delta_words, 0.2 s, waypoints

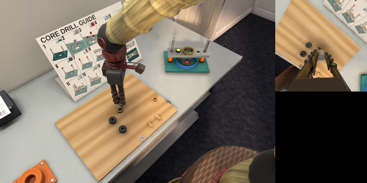R -74 596 450, 0 100 0, 12 0 99, 28. Camera 700, -1 78 62, 100 1 0

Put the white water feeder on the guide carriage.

R right 36 up 30 away 28 cw 1 close 9
